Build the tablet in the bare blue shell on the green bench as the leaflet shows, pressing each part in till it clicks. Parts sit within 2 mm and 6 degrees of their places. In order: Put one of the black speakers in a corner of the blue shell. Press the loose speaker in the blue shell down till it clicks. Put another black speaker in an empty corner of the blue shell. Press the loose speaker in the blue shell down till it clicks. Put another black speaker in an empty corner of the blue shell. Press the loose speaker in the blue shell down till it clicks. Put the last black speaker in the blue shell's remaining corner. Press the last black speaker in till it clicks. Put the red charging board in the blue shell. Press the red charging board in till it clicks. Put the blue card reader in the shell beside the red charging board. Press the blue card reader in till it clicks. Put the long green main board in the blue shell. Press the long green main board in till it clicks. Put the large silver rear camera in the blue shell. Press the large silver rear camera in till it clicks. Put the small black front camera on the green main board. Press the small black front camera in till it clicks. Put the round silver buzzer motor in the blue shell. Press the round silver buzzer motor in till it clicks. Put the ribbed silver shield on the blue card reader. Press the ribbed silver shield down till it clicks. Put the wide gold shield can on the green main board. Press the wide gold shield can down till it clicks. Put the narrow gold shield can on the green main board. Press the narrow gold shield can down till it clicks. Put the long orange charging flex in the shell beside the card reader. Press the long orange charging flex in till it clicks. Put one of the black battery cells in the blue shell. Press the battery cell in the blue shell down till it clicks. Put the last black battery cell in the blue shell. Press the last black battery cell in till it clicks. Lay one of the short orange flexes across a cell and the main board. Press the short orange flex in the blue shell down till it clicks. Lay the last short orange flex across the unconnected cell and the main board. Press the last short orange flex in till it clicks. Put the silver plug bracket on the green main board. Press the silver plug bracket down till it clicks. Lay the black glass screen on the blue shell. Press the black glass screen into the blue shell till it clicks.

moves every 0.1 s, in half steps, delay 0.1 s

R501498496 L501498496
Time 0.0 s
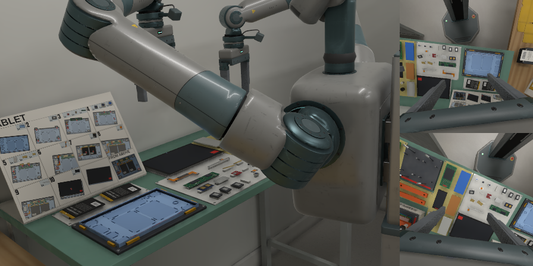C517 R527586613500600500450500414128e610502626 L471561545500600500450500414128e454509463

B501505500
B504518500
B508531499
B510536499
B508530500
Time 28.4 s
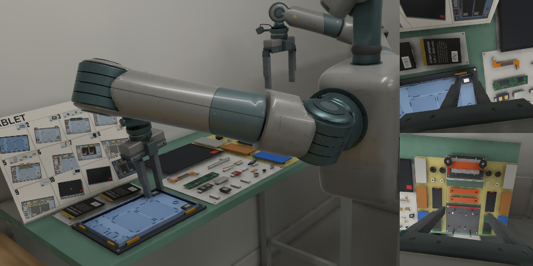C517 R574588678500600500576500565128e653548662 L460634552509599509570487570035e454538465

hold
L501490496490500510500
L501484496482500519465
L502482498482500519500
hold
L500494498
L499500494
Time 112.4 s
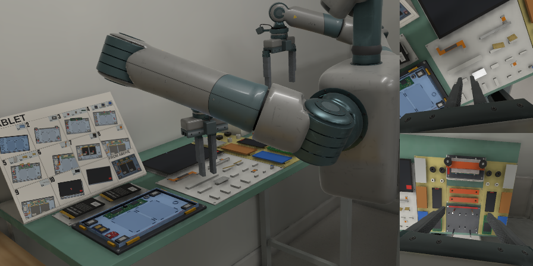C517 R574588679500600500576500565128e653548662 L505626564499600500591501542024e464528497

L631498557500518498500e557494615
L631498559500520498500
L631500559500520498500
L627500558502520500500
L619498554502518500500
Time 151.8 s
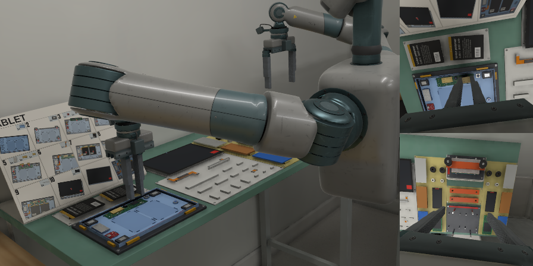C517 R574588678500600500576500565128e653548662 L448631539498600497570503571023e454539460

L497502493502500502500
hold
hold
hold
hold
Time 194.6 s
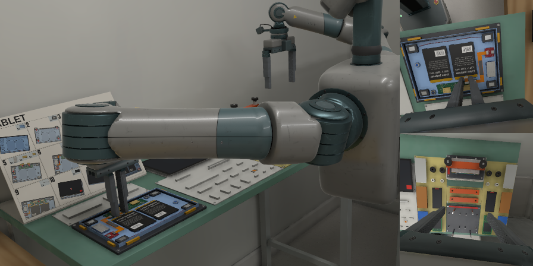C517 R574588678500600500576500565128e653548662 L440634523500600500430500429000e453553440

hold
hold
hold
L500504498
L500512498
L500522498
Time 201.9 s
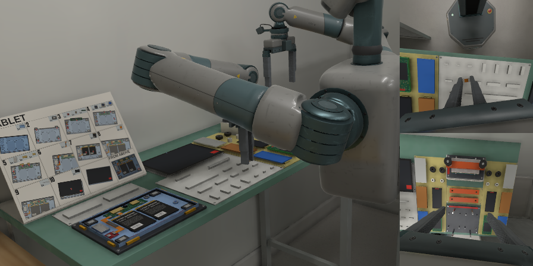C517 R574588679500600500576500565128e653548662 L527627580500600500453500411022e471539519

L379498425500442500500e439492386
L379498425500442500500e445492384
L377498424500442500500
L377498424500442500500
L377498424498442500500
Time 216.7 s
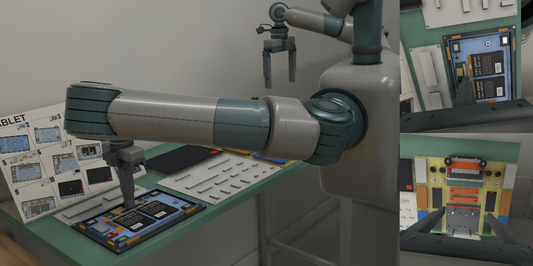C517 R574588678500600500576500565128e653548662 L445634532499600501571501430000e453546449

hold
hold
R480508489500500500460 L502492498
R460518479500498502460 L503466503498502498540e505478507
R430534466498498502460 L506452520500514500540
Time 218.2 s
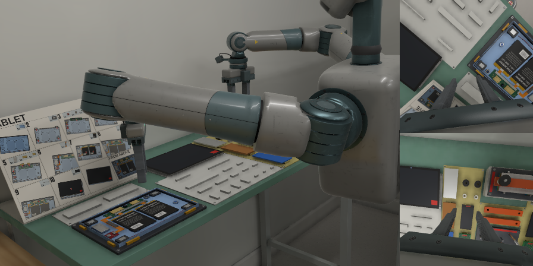C517 R527613657496600496573505568060e615548665 L452626570500600505498505400060e454544483

R383560444497498505500 L521498619506570499500
R383560444 L521498619506570499500
R387556445499496506500 L522498615506570499500
R400546450 L520502605506570499500
R417536458497496503500 L517506590506566499500
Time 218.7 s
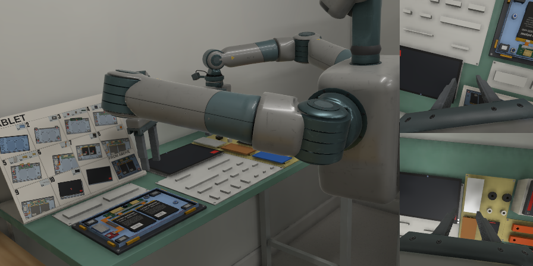C517 R504625647494600494572508569060e593553661 L456627594505600507451508413060e460550505

R439526468 L513510564504554499500
R460520479499498504500 L509514543504540499500
L506510522
R491506492
hold
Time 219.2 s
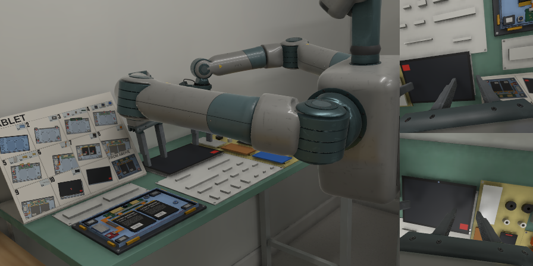C517 R496629643493599493571510570060e585556658 L457629604508599507430511429060e464555514

hold
R500498498 L500500498
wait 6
R502498498
hold
hold
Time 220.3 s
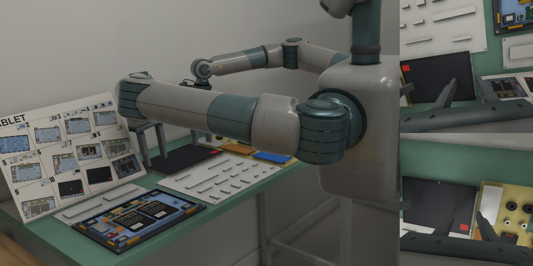C517 R496629643493599493571510570060e585556658 L457629604508599507430511429060e464555514

hold
R499508494 L506508501
R496518489 L510518502
R496524489 L509524504
R496522491 L508524502
R497516493 L504516501
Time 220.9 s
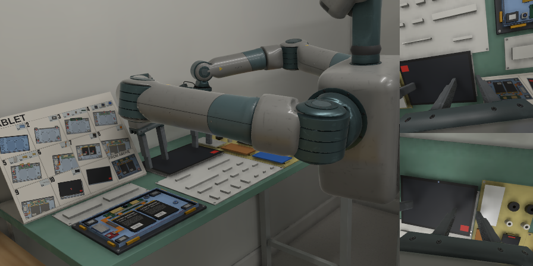C517 R495632642493599493571510570060e584558658 L458632605508599507430511429060e465557515

R499510494 L504510499
R497504493 L506504501
R496500491 L508500502
R492498490 L509500504
R492498488 L509498506
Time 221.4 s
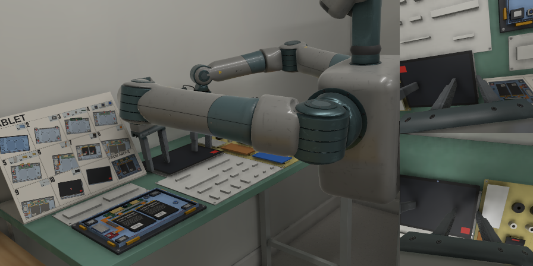C517 R495634641493599493571510570060e583558658 L459634606508599507430511429060e465558516

R494498490
L507498504
hold
hold
R494490490 L507490504502502498500
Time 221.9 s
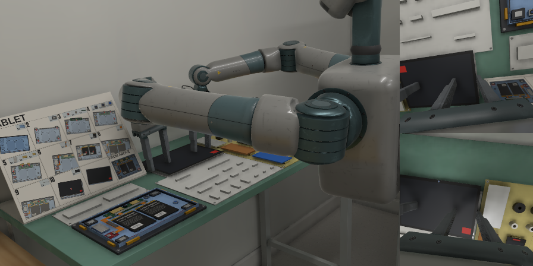C517 R494634640494600494571509570061e582558657 L459634606507600507430510429061e466558517

R496482491 L508484502
R501476488 L515476499
R510472482e506486501 L524474495
R524472473e517484506 L536472485
R537472463e528486510 L548472476
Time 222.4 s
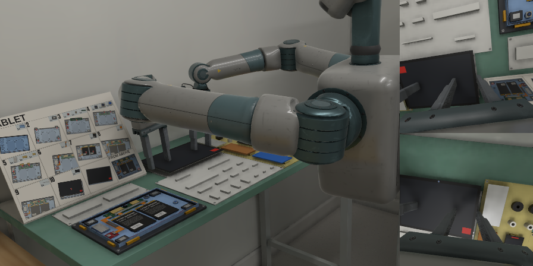C517 R496631639494600494571509570061e584556658 L461631605507600506430509430061e465555515

R550476449e534484511 L564476461
R563480436 L575482447
R567486416 L581488427e474476439
R567490400 L581490411
R556494383 L569494396
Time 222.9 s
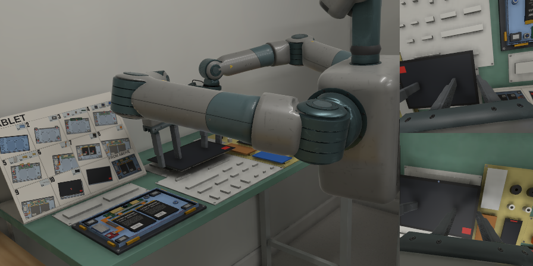C517 R508628628493600494571509570061e592553661 L474628593506600507430509430062e460550504

R542496374 L555494387
R520496367 L534496380
R500496365 L514496376
R482496365e419490466 L494496376e472498382
R467496366e405490457 L479498379e479498381
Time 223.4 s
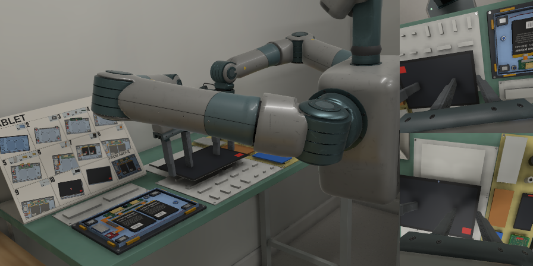C517 R514628606494600495571508570061e585551658 L479628572506600507430509430062e454547483

R454496369e397492447 L466498382e481504377
R445496374e392496440 L457496386
R436496378e392500434 L448496389
R430496380e393502428 L443496394
R425496384e396502422 L438496397
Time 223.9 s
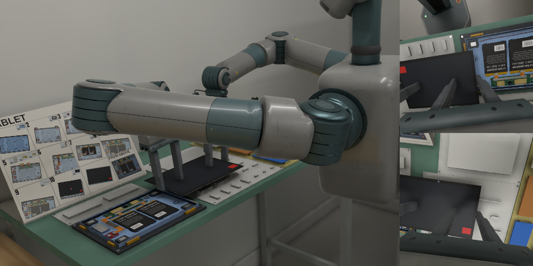C517 R505628582494600495571508570061e564549646 L470628548507600507429510430061e451548458

R422498387e403500420 L434496398
R417498390 L431496401
R415496392 L427498404
R413496393 L424498406
R414496396 L425498410e518518416
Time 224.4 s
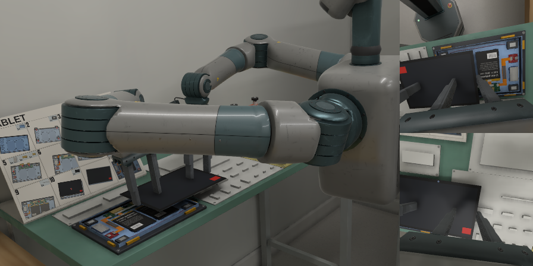C517 R489628562495600495571508570061e545548628 L455628527507600507429510430061e454551436

R418500405 L430500417e518516428
R424502414 L436502427e517512442
R436506429 L448506440
R447506442 L459506454
R460504457 L474504470
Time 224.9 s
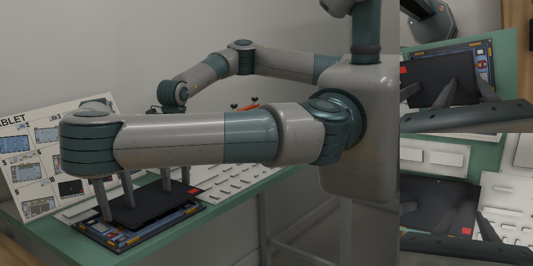C517 R474630544495600495571508570061e533551612 L439629510507600507429510430062e457554424

R474502470 L485502483
R484498480 L495500493
hold
hold
hold
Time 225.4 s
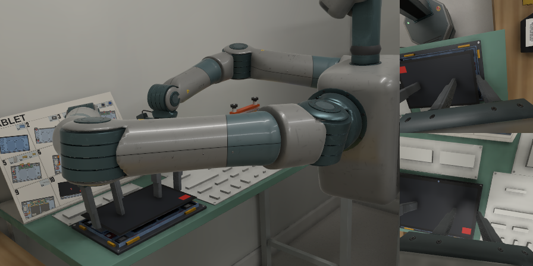C517 R471630541494600494571508570061e531552608 L436630507507600507430509430062e458555422

L509496506502500498500
hold
hold
L509496506
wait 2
R497500485 L511500498
R498504479495498503500 L510504490
R497508475 L511506486
R499508477 L510508490502500498500
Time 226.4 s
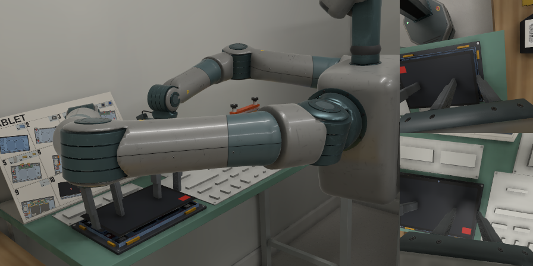C517 R471631540494600494570508571061e531552607 L436631505506600507430509429061e459555420

R498506483497500503500
R498502489 L508502502
R501500496 L506500501
R504496499 L502498498
R507496504 L499496496
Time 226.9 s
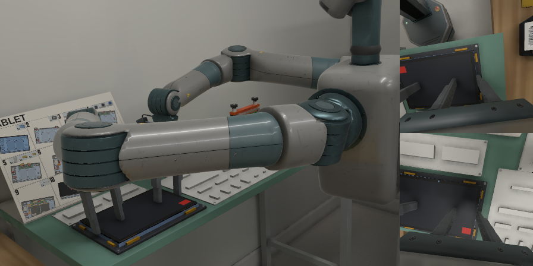C517 R471633538494600494570509571060e530553607 L436632504506600507430509429061e459556419

R510496508 L493496492
L494496490
R509498506
R505498503
hold
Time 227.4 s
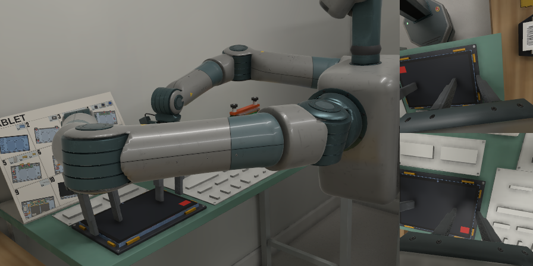C517 R472632539493599493570510571060e531553609 L435632502507599508430510430060e460557417

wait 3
R503498503 L503498503
L505496505
hold
R503498503
hold
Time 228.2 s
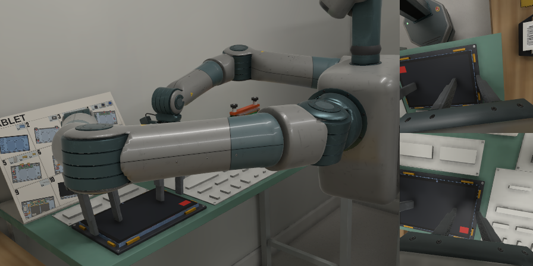C517 R472632540493599493570510571060e532553610 L435632503507599508430510430060e459556418

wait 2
R502502498 L500502498
R502508498 L498510498
R502518498 L498520498
R502524500 L500526498
R502520500 L502522500
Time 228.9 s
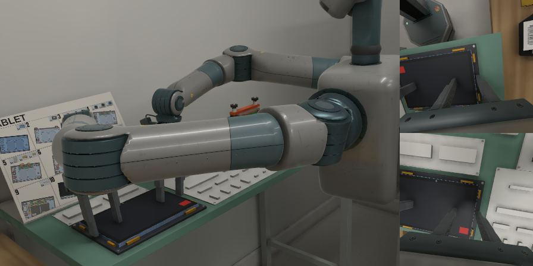C517 R472634540493599493570510571059e531554610 L435634502507599508430511430060e459557418

hold
hold
hold
R504496501503500495500 L502498498496500501500
R508474500506500493540 L501474494495500503540e502480502
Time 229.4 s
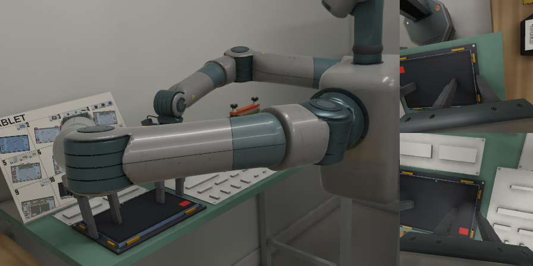C517 R472634540491599492570512570060e532555610 L435634502508599509430512430060e459558418

R515444499508502493540 L503444486492500507540
R527412500508502493540 L505412478492500509540
R541394501508500493535 L507394467492500509528
R553394501508500493500 L506392454492500509500
R557404500506500493500 L502402445492500507500
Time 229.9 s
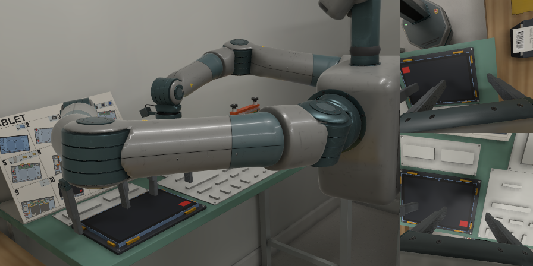C517 R476621540496600496571506570128e533544608 L435621499504600505429506429128e462552415

R559414500506500493500 L500412443493500505500
R557426500 L502426445495500505500
R551440501505500495500 L502440451495500503500
R537460500 L503460466
R520478500
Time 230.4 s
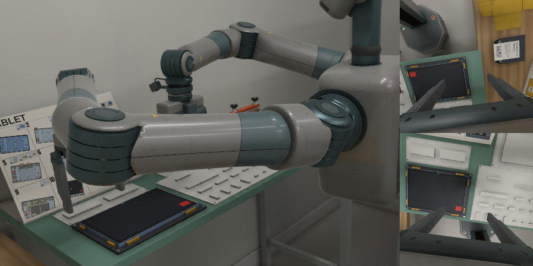C517 R487606540499600500571501571128e537534609 L435606488500600501429501429128e466549408

hold
hold
hold
hold
hold
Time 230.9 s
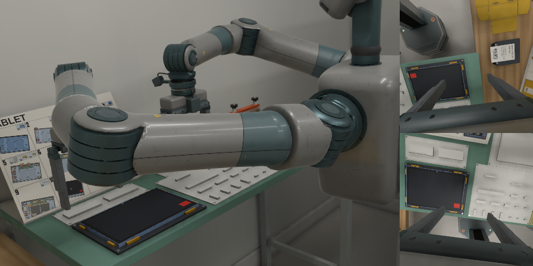C517 R488604540500600500571500571128e537533609 L435604486500600500429501429128e466549408

hold
hold
hold
hold
hold
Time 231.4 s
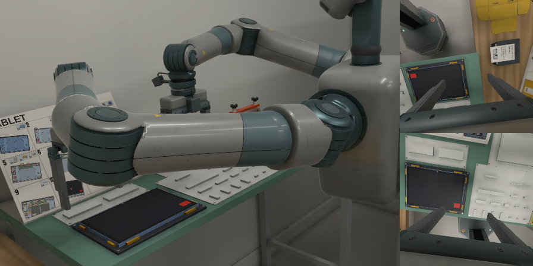C517 R488604540500600500571500571128e537533609 L435604486500600500429501429128e466549408

hold
hold
hold
hold
hold
